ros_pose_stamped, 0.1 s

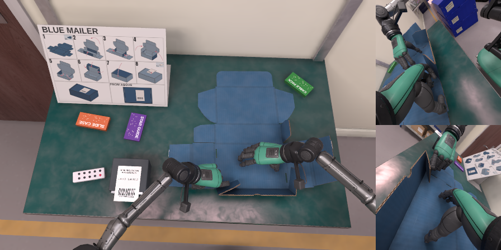R 523 -28 793, 2 2 -100, 17 99 3, 96, tips 16 -14 122, 22 106 124, 4 112 124, -12 107 122, -28 102 103. L 449 144 789, 2 0 -100, -9 100 -1, 30, tips 16 -16 107, 16 -78 107, 6 -43 74, -10 -40 66, -22 -39 60. Base. Camera 210 210 1848, 40 1 -91, 2 -100 0
right_pose: {position: {x: 0.5231, y: -0.0281, z: 0.7934}, orientation: {x: 0.084, y: 0.996, z: 0.013, w: 0.007}}
right_gripper: {position: 0.0960}
right_thumb: {thumb_x: 0.0158, thumb_y: -0.0144, thumb_z: 0.1220}
right_index: {index_x: 0.0216, index_y: 0.1056, index_z: 0.1239}
right_middle: {middle_x: 0.0036, middle_y: 0.1119, middle_z: 0.1239}
right_ring: {ring_x: -0.0122, ring_y: 0.1068, ring_z: 0.1217}
right_little: {little_x: -0.0276, little_y: 0.1022, little_z: 0.1034}
left_pose: {position: {x: 0.4492, y: 0.1443, z: 0.7887}, orientation: {x: -0.045, y: 0.999, z: -0.002, w: 0.008}}
left_gripper: {position: 0.0297}
left_thumb: {thumb_x: 0.0160, thumb_y: -0.0160, thumb_z: 0.1073}
left_index: {index_x: 0.0159, index_y: -0.0780, index_z: 0.1070}
left_middle: {middle_x: 0.0059, middle_y: -0.0434, middle_z: 0.0744}
left_ring: {ring_x: -0.0099, ring_y: -0.0401, ring_z: 0.0661}
left_little: {little_x: -0.0216, little_y: -0.0390, little_z: 0.0598}
base: {forward: 0.0000, left: 0.0000, turn_left: 0.000}

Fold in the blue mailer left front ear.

right_pose: {position: {x: 0.5201, y: -0.0329, z: 0.7730}, orientation: {x: 0.082, y: 0.997, z: -0.003, w: -0.005}}
right_gripper: {position: 0.0930}
right_thumb: {thumb_x: 0.0148, thumb_y: -0.0054, thumb_z: 0.1240}
right_index: {index_x: 0.0215, index_y: 0.1056, index_z: 0.1239}
right_middle: {middle_x: 0.0055, middle_y: 0.0871, middle_z: 0.1278}
right_ring: {ring_x: -0.0122, ring_y: 0.1070, ring_z: 0.1217}
right_little: {little_x: -0.0284, little_y: 0.1037, little_z: 0.1026}
left_pose: {position: {x: 0.4545, y: 0.1314, z: 0.7864}, orientation: {x: 0.003, y: 1.000, z: -0.003, w: 0.008}}
left_gripper: {position: 0.0302}
left_thumb: {thumb_x: 0.0159, thumb_y: -0.0160, thumb_z: 0.1073}
left_index: {index_x: 0.0152, index_y: -0.0794, index_z: 0.1076}
left_middle: {middle_x: 0.0059, middle_y: -0.0434, middle_z: 0.0745}
left_ring: {ring_x: -0.0099, ring_y: -0.0400, ring_z: 0.0662}
left_little: {little_x: -0.0212, little_y: -0.0390, little_z: 0.0591}
base: {forward: -0.0001, left: -0.0002, turn_left: 0.000}
